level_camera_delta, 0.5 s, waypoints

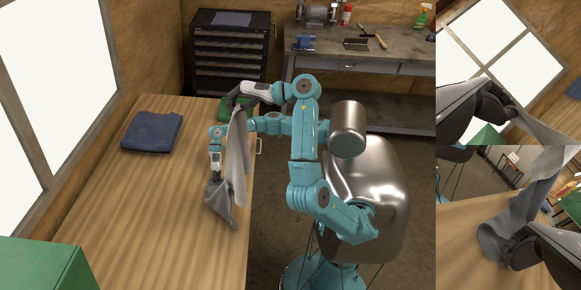R 4 1142 1123, -1 100 -1, -6 -1 -100, 0, tips 16 42 123, 22 55 125, 4 57 125. L 57 550 834, -50 85 17, 82 53 -24, 0, tips 17 -41 124, 22 -55 125, 5 -56 125. Base. Camera 1979, 0 64 77, 100 -1 0

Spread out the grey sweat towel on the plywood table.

R500461538492509500500t504533481i497477489m501488494 L466541480516506491500t503464479i497525487m500512494 B500499500
